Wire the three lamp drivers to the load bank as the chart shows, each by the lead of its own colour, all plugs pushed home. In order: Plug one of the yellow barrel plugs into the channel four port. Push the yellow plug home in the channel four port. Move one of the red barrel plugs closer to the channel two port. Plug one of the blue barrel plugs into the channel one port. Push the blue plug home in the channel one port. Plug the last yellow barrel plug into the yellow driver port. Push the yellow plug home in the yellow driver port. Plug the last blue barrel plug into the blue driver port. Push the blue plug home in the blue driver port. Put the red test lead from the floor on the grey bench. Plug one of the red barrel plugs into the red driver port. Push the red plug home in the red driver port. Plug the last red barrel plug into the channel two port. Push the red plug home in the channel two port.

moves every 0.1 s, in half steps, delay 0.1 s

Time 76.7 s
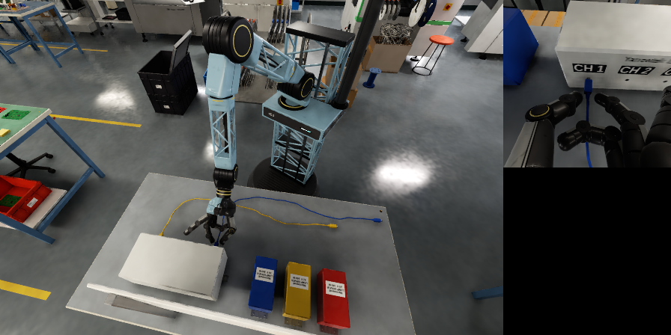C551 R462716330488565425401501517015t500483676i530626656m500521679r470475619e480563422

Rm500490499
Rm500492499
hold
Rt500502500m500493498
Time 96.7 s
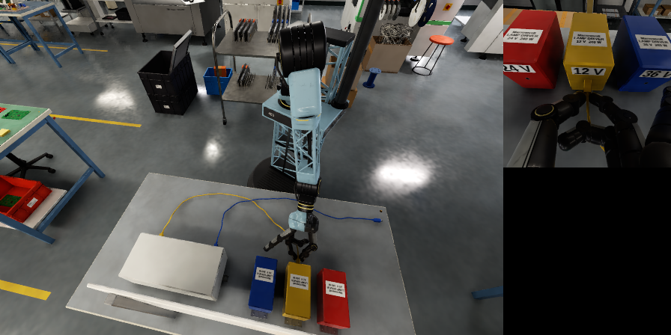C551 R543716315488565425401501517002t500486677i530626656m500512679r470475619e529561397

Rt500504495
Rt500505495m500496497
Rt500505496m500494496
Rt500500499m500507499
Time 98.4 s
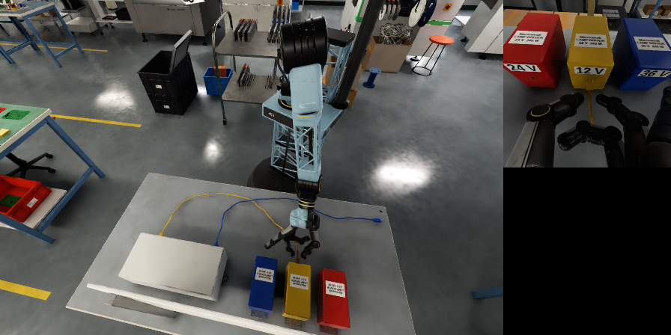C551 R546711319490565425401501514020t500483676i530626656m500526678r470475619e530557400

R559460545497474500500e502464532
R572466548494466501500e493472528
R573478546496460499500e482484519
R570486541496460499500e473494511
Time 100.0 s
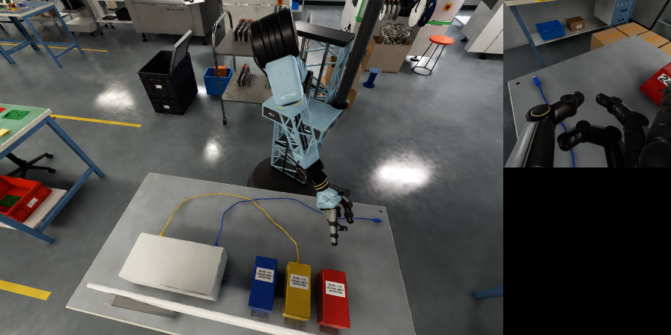C551 R597705346562559449437500423020t500483676i530626656m500526678r470475619e512558405

R565510525504460501500
R567512526503460503500
R573514528503458503500e461554476
R575516528503460503500e457568470
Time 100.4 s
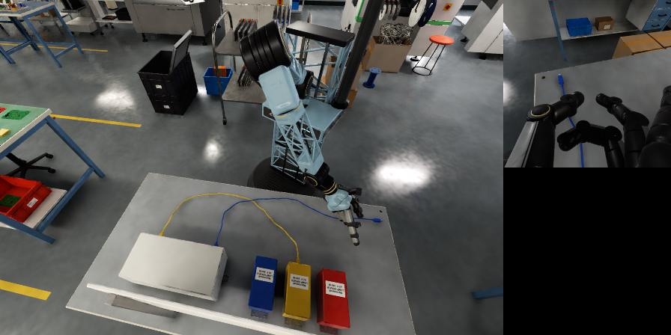C551 R612708353573562472463501407020t500483676i530626656m500526678r470475619e505567401

R575518525502464504500e462574467
R574522524500468503500e500556462
R572526522500472503500e543532460
R570530521500478503500e558526460
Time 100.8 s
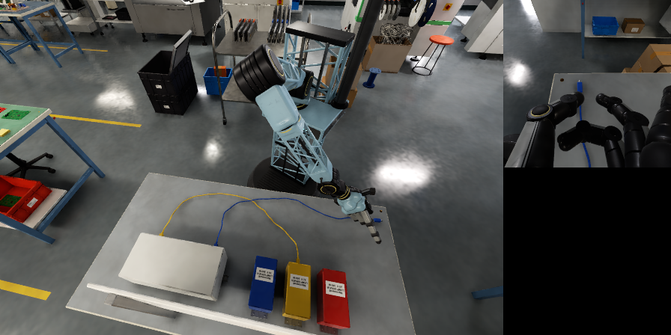C551 R627712358576564488484500401020t500483676i530626656m500526678r470475619e506577394

R560532518500488503500
R542530511502494501500
R523524506
R513514503
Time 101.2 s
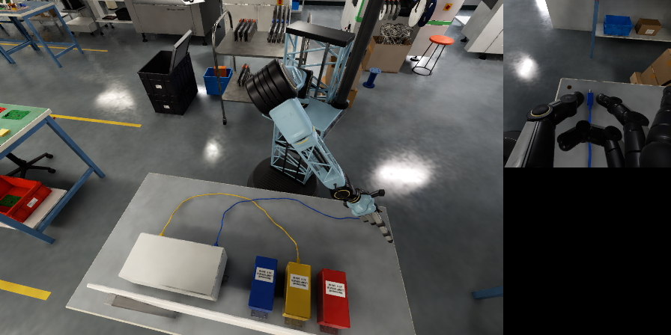C551 R635718360576564491488501401020t500483676i530626656m500526678r470475619e512583388

R506508502
hold
hold
hold
hold
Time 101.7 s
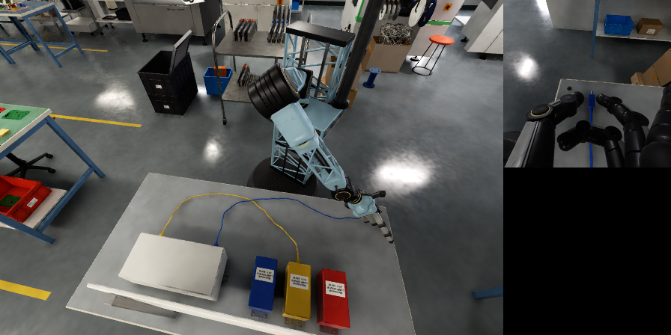C551 R635719360576564491488501401020t500483676i530626656m500526678r470475619e512584387

R500500500
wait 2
R501508498500502500500
R502516494
R503522493
R502522494
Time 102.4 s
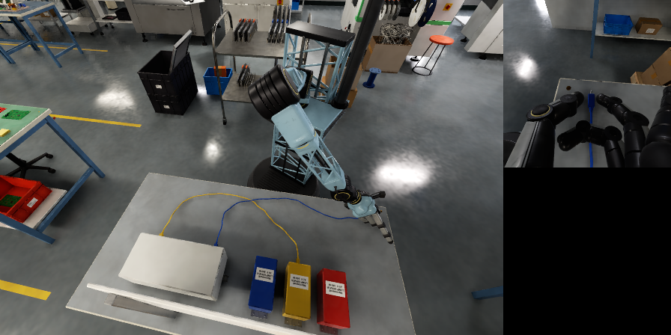C551 R636722359576564491487501401020t500483676i530626656m500526678r470475619e513587386

R500518497
R500512497
R500508500
R500506500
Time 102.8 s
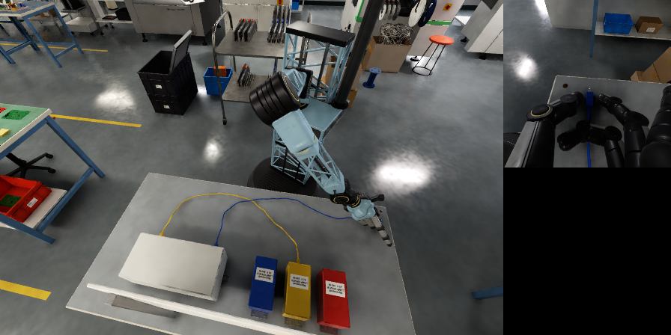C551 R636724359576564490487501401020t500483676i530626656m500526678r470475619e514589385

R500504500
hold
Rt500501500
hold
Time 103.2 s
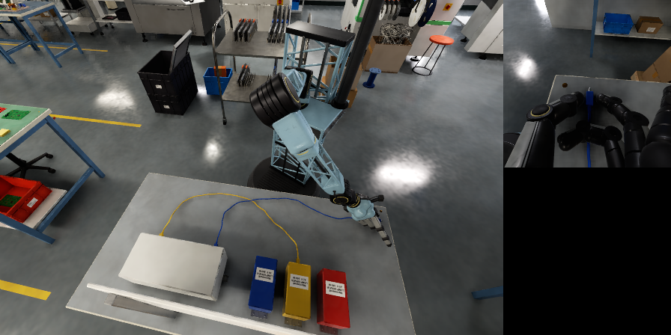C551 R636725359576564491487501401020t500483676i530626656m500526678r470475619e514589385

Rt500502500
Rm500493500
Rt500502500
Rm500493500
Rm500492499
Rm500492499
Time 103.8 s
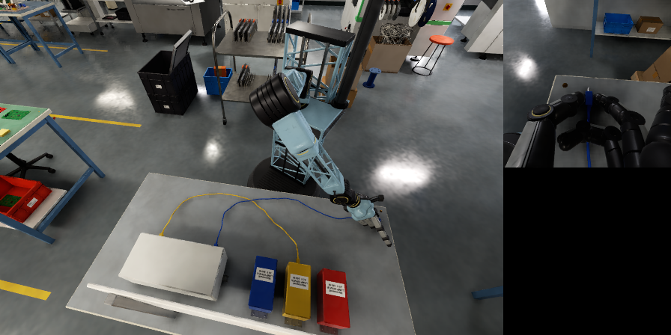C551 R636725359576564491487501401012t500484676i530626656m500520678r470475619e514590385

Rt500500499m500491498
Rm500491498
hold
R499502502t500501499
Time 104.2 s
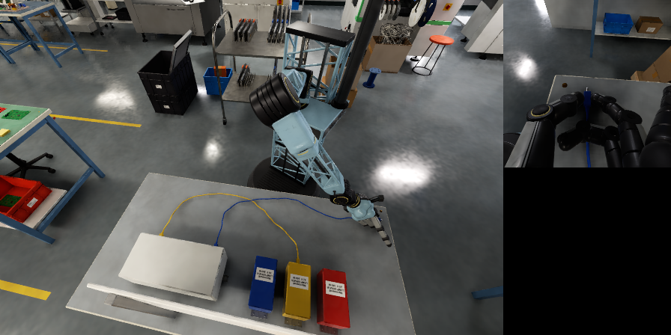C551 R636725359576564490487501401010t500482676i530626656m500516678r470475619e514590384

Rt500502499
hold
Rt500504500
Rt500505500
Rt500506500
R498496496t500507500
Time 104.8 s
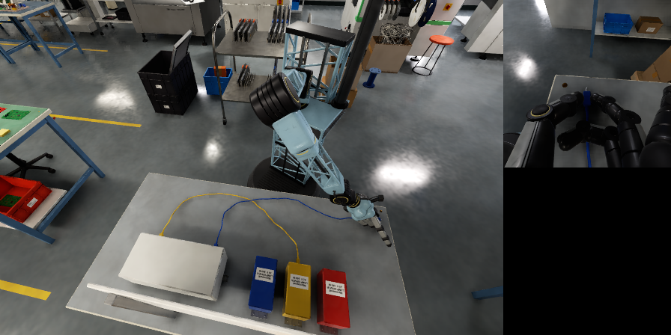C551 R636725359576564490487501401009t500483676i530626656m500516678r470475619e514589385

R496486489
R489472478500504500500t500506498
R479460472500506500500t500506496
R459450464498514499500t500505494
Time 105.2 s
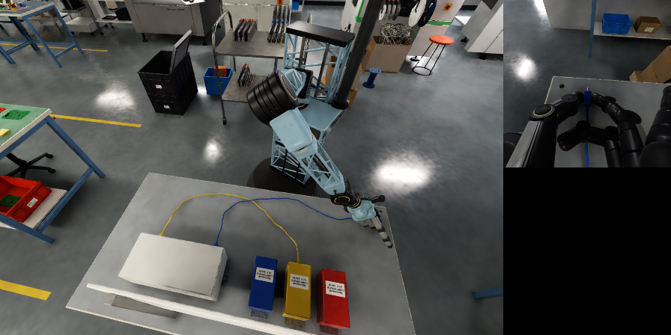C551 R634720355576564489485501401009t500484677i530626656m500517679r470475619e511586387

R441446462500522497500t500503494
R427454466500528497500
R423462471498530496500t500502497
R419472476498532496500
